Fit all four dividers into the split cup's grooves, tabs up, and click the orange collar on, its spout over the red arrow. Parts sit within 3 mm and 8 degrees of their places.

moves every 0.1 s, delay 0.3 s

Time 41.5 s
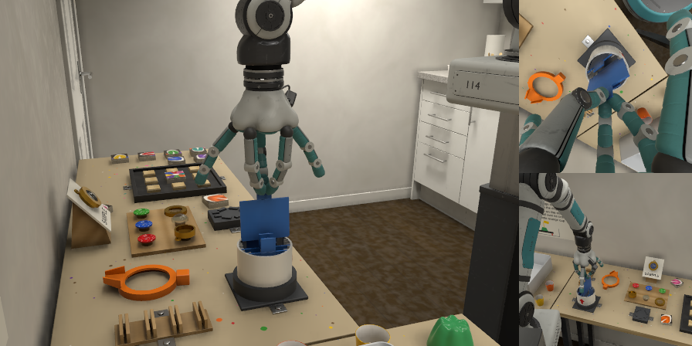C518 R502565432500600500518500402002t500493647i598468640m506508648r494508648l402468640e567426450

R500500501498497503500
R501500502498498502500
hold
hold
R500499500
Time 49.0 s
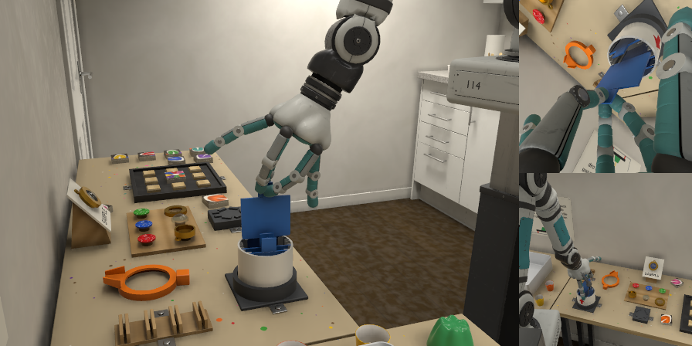C518 R502566432448585490519500402003t500493646i600468640m507508647r494508648l402468640e575420451

hold
R500501502500499500500
R499502503500498500500
R499502503r504495497
R500502502
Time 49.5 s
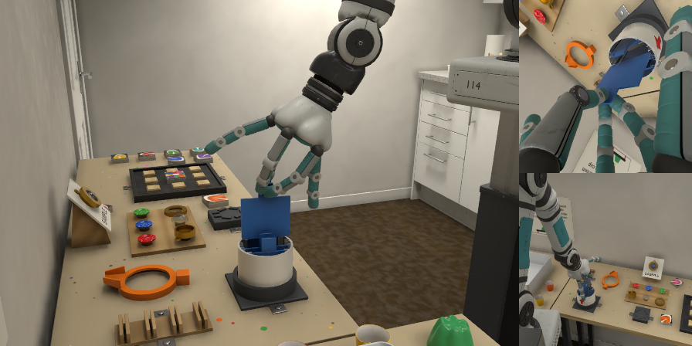C518 R502566432448585490519500402003t500493646i602467639m506508647r493508648l402468640e575420451

hold
hold
hold
hold
R499500501m497497497r505495496
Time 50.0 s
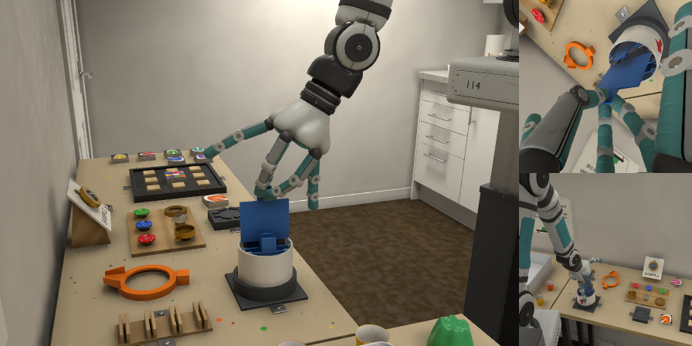C518 R502568432448585489521500402003t500493646i604466637m506508647r493508648l403468641e573421451

hold
R500501501
R501501500
R501502500
R501503501
hold
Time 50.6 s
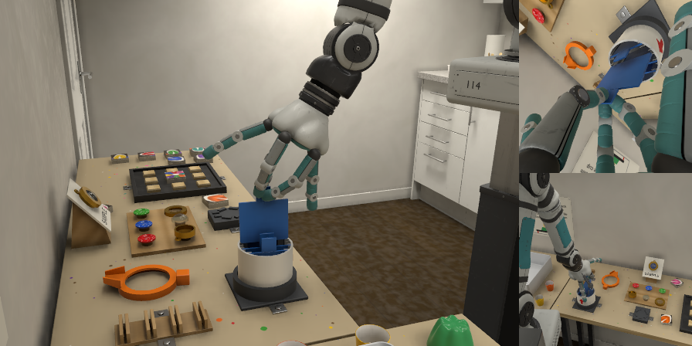C518 R501568432448585489521500402003t500493646i604466637m507509647r494508648l403468641e573421451

hold
hold
hold
hold
R500502501
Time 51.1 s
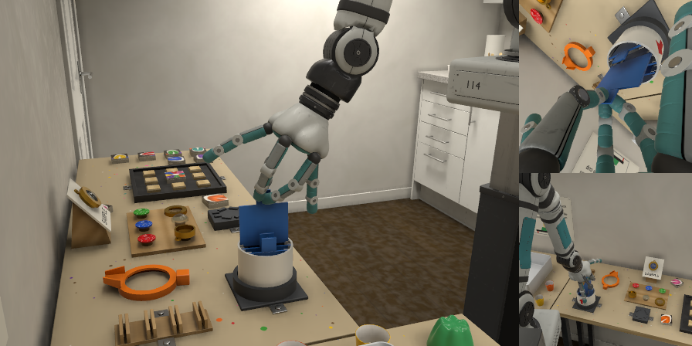C518 R501569432448585489521500402003t500493646i604466637m507509647r494508648l403468641e572422450

R500505501
R501507501
R501509501
R501512501
R501514501
R501515501
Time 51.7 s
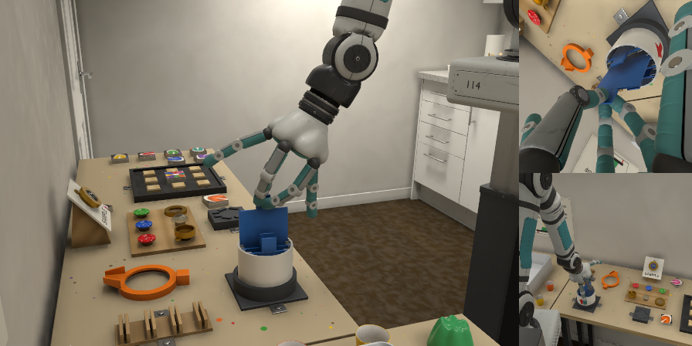C518 R501572432448585489521500402003t500493646i604466637m507509647r494508648l403468641e570423450

R501515501
R501512501
R501508501
R501504501
R501502501
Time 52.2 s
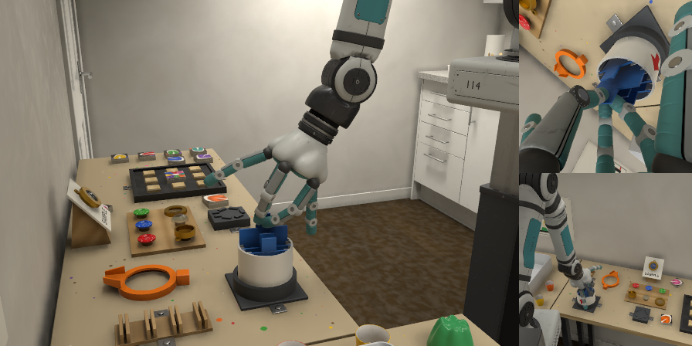C518 R501580432448585489521500402003t500493646i604466637m507509647r494508648l403468641e564429448

Rm497496498r505494496
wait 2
R501498501t500501499m498498499r503497498
R500495501t500501500m500500499r500501500
R500489501500499498500t500499500m500501500
R500485501500499495500m501501500r499501500
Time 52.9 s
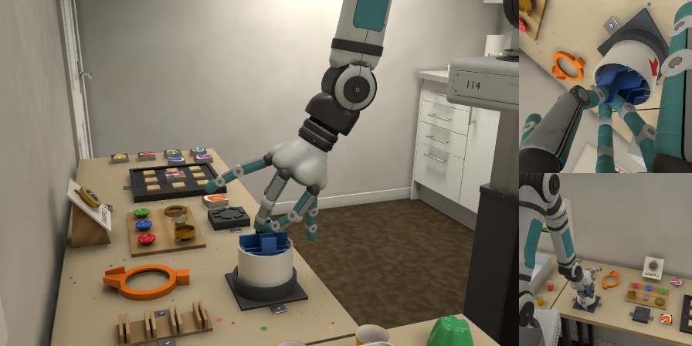C518 R501582432448585489521500402003t500493646i604466637m507509647r494508648l403468641e561431447

R495485500500500492500t500499500
R488487500500501489500t500498500m501501500r499501500
R481490500502502483500t500496500m502503500r498503500
R477494501504503477500t500495500i501500499l498499499
R477496501505504476500i505499496m500501499r499502499l492497494
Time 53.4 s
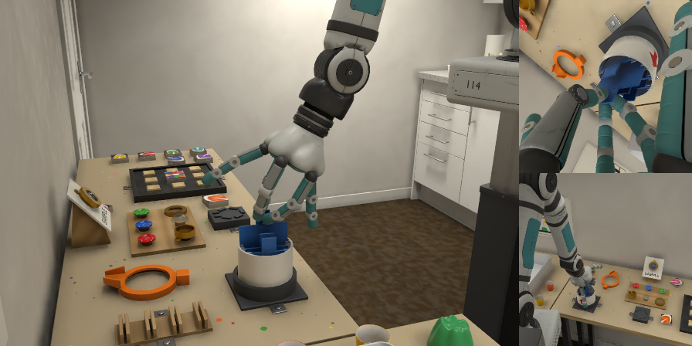C518 R501577432454588489521499402006t500491647i604466637m508510647r493510648l403468641e566427449

R479498500505504479500l489497492
R485499501504503484500t500499500i507498494l489497492
R491499501502502489500i506498494l491498493
R497498501500501494500i504499496
R500499501i504499496l497499497
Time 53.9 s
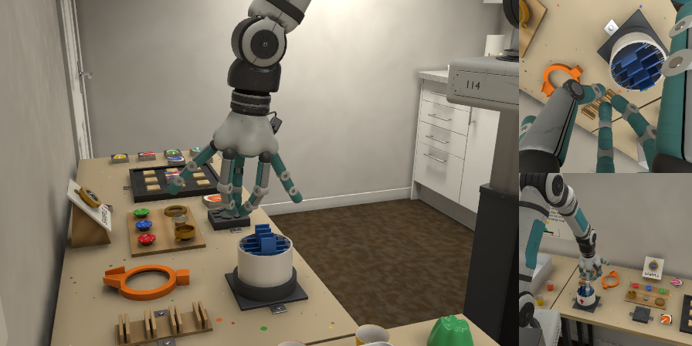C518 R490574432489599498515500401013t500486647i606466635m509512647r491512647l397466637e559433449

hold
Ri506498494
Rt500499500l498499498
Rt500490504i502499498m505508504r495507503l501500500
Rt500467508i493502505m519527508r481526507l509503507
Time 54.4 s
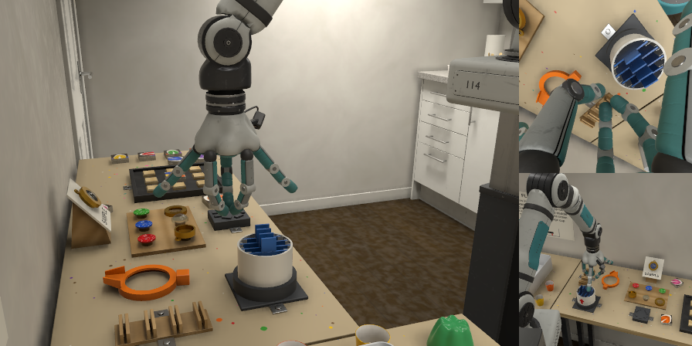C518 R487574432500600500513500401013t500486646i608465633m508512646r491512647l389464631e555437449

Rt500444506i483505512m534547505r466547505l519506513
Rt500439498i479507512m538552497r462553497l521507512
Rt500453492i484505508m529540493r471540493l515505507
hold
Rm507509496
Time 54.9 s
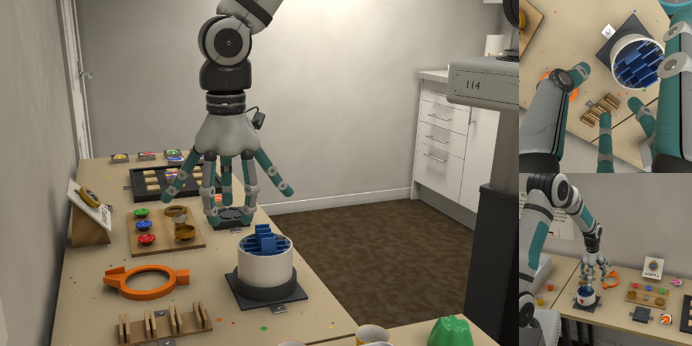C518 R487574432500600500513500401090t500445655i597469642m530542655r469542655l404469642e555437449

hold
hold
R498498501t500505500i499500500m500499500r501499500l501500500
R495498501t500511500i496501500m497496500r503496500l504501500
R488498501t500513500i493502500m495494500r505493500l507502500
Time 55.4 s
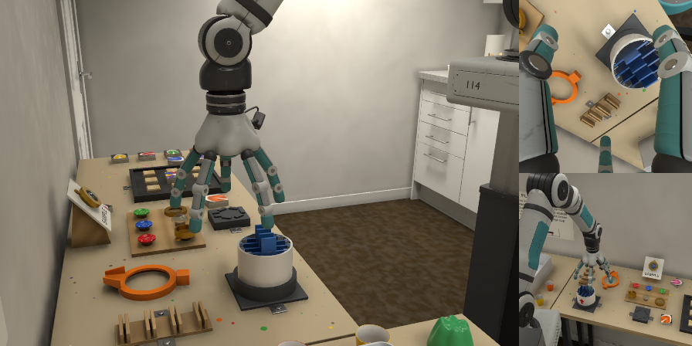C518 R487574432500600500513500401158t500410647i585472647m553572647r447573647l415472647e555437449

R479498501t500510500i491503500m494492500r506492500l510503500
R469499501500503500500t500507499i491503499m494492499r506492499l510504499
R462500501500506500500t500505499i491503499m494492499r506492499l510504499
R459503501500508500500t500504500i492503500m498497500r502498500l503501500
R461508501500510501500t500503500i497501500m498497500r502497500l504501500
